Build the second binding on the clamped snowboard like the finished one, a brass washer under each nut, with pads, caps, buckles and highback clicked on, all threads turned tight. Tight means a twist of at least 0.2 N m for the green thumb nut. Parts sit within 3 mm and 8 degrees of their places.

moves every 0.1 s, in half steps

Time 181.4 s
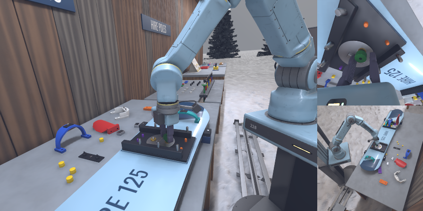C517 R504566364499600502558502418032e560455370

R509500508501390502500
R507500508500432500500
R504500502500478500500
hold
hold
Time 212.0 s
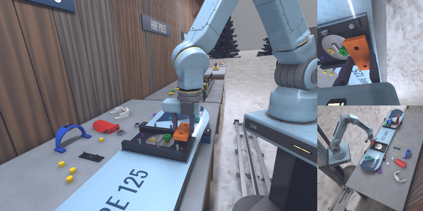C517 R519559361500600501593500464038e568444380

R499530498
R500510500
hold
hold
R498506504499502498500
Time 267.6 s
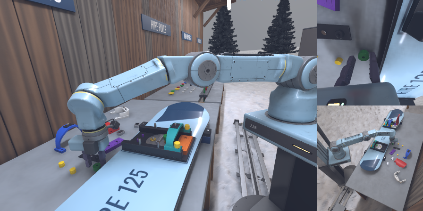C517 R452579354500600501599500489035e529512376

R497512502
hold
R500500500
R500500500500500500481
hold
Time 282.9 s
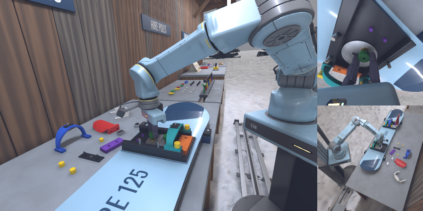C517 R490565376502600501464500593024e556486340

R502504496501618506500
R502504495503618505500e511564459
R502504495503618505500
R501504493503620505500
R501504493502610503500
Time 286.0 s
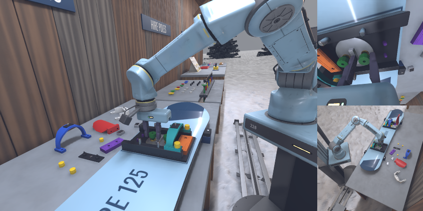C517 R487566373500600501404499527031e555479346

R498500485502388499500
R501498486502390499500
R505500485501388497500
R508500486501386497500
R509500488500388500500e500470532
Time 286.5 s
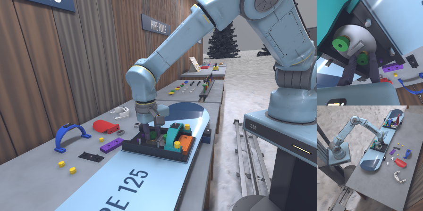C517 R488566369500600501429501429031e555470356

R510500490500390500500
R514500492502390499500
R514498497502388499500
R514498497500388500500
R513498499499388498500
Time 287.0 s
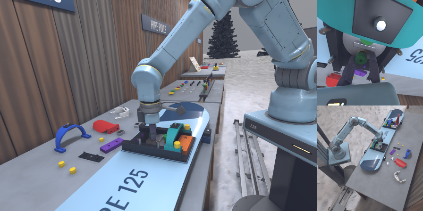C517 R491566369500600501525501403032e555462367

R513498502502388499500
R512500505502388499500
R511500507500390500500e496486541
R509500511500388500500
R505498513502390499500
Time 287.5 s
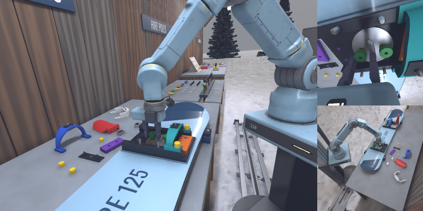C517 R494566371500600501596500474031e553458379

R502498515502388499500
R497500515500388500500
R496500514499390498500
R496500509501414497500
R496500505500458500500
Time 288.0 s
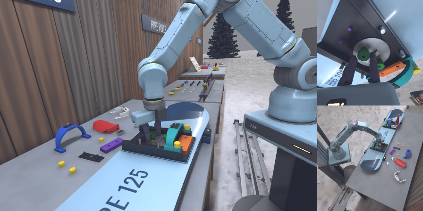C517 R494566374501600502580498560031e550458392

hold
hold
R492500498
R491500496499504503469
hold
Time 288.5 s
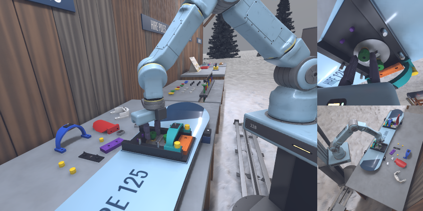C517 R493566375500600501579499561025e550458393

hold
hold
hold
hold
R493500492500506500500
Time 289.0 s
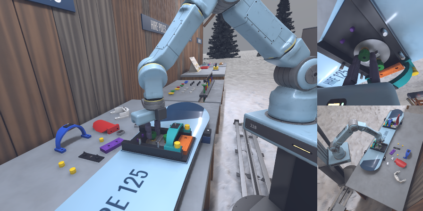C517 R493566375500600501580499561022e550458393

R495500491500528500500
R496500489499556503500
R497502486499586503500e510500453
R498502485499608503500
R498502485499614503500
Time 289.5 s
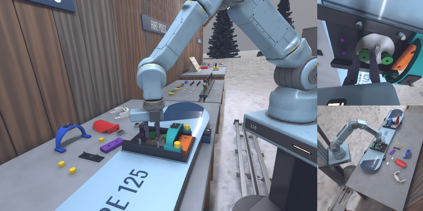C517 R493566372500600502600500497022e552458385

R497502486499618503500
R497502486498620501500
R498502488498616501500
R496502489499618503500
R497502490500620500500
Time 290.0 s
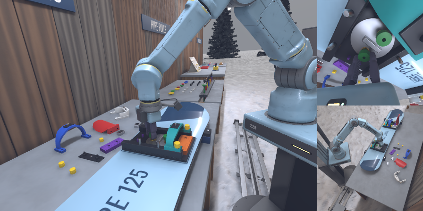C517 R490565370500600502545502411023e553461373

R497504490500620500500e508522440
R498504492500620500500e508526440
R498504492500620500500e508528445
R499504494499620498500e505532449
R499504494497620499500
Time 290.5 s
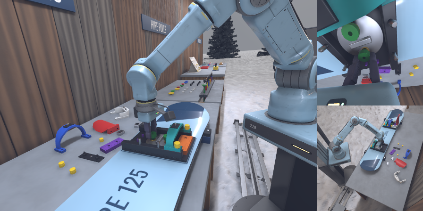C517 R487565372500600502442502419022e554467360

R500504496498620501500
R502504495498618501500
R502504495498620501500
R502504495497620502500
R502504495497618502500
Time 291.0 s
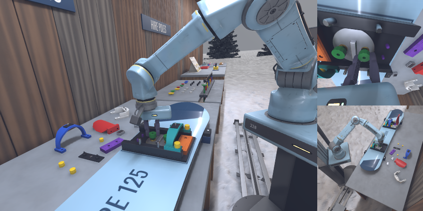C517 R488565375501600502401501512022e555476350

R502504495498618504500e508544454
R502504495498620504500
R501504493498616505500
R501504493498620505500
R501504493498620505500
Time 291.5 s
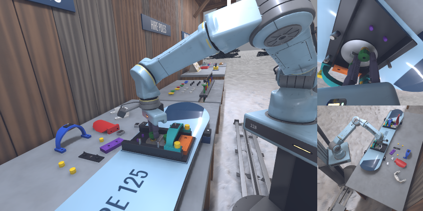C517 R490565376502600501464500593022e556486340

R501504493501620506500e512558456
R501504493501618506500
R501504493501618506500
R499504494503618505500
R499504494503612505500
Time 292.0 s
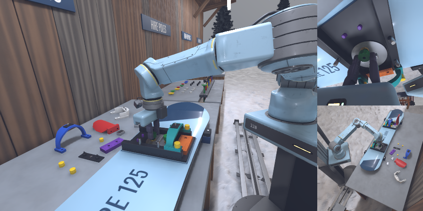C517 R493565374501600500564499576022e559499331

R496504498503570505500
R494504501502530503500
hold
hold
R493504504502502503510
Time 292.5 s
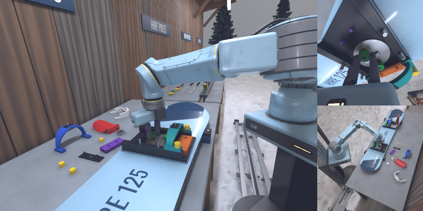C517 R493565373501600500579499561022e560503329

R493504504502502503509
hold
hold
hold
R501498497500494500500e504506495
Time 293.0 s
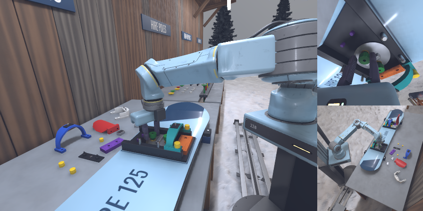C517 R493566374500600501579499561032e560504329

R503498498500484500500e503498498
R499498503500454500500
R494498506500424500500
R489500504500402500500
R487500501500392500500
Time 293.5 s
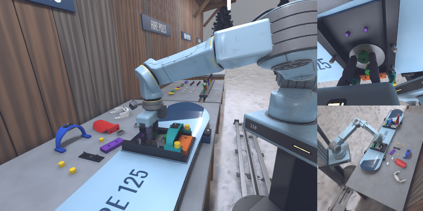C517 R492566375500600501528499596032e559497332

R483500498500388500500
R483500494499388498500
R485498490499388498500e490460531
R486498487500386500500
R489498485500388500500
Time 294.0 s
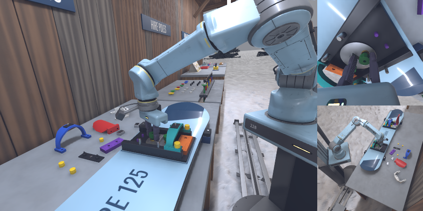C517 R488566374500600501431499572032e556485341

R491498484501388497500
R495498482501386497500
R497500483499388498500
R500500484499388498500
R501500486500388500500e499470531
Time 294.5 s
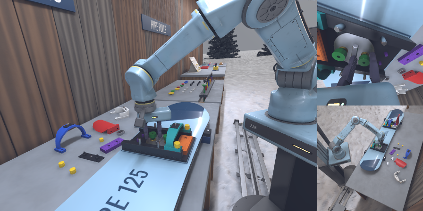C517 R487566370501600501403501475032e555475351

R505498485500390500500
R508500486502388499500
R510498490502390499500
R513500490499388498500
R512500493499388498500
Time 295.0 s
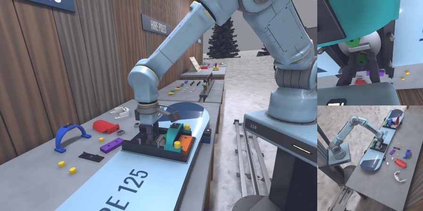C517 R490566368501600501472501404033e555466361

R511500496500388500500
R514498497500386500500e500476537
R515498498500388500500
R513498502502388499500
R512498505502388499500
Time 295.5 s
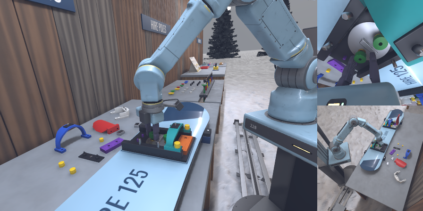C517 R493566369500600502570501429032e554460372

R511500507500386500500
R509500511500390500500
R503500514502388499500
R499500514502388499500
R496500514499388498500e490500547
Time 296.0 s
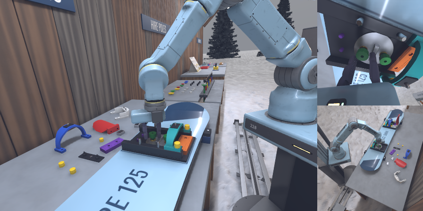C517 R494566372499600502597500526032e552457386

R495500512499396498500
R497500506500436500500
hold
hold
R496500500
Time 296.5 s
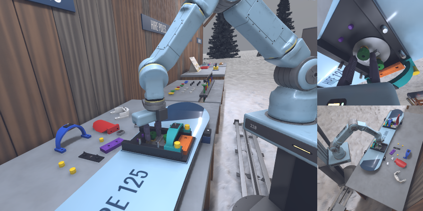C517 R494566374500600501579499561032e551458392

hold
R492500498501500502500
R489500497501500502468
hold
hold
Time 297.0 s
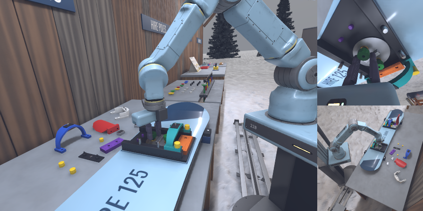C517 R494566374500600502579499561023e551458391

hold
hold
hold
R489500497499506503500
R490500494499528503500
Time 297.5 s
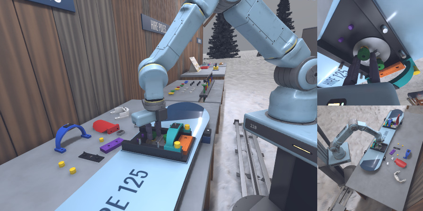C517 R494566373500600502581499558022e551458391

R492500493499556503500
R494500490499584503500
R494500490499604503500
R496500489499614503500
R497500490499616503500
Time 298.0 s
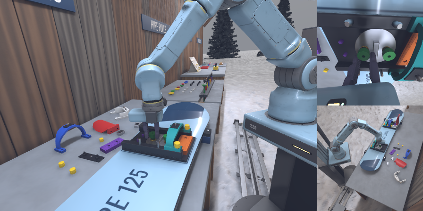C517 R492566371501600501598500478022e552459382

R500500491501614502500
R501502493501618502500
R502502492501614502500e511512443
R505502493500616500500
R507502492501618497500
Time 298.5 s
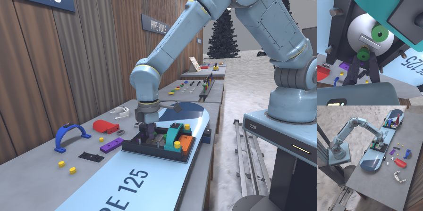C517 R489566370499600502529502404023e553462370

R507502492500616496500
R508502491498616497500
R507502489498618497500e508528445
R507504489496616498500e508532445
R508504486496616498500
